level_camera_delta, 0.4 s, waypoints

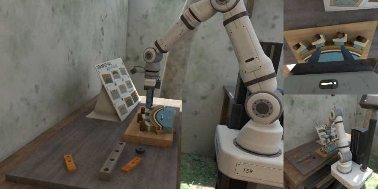R 60 322 1094, 1 100 0, 18 0 98, 68. Base. Camera 457, 2 25 97, 100 -7 0

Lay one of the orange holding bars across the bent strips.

R475502358500443501500
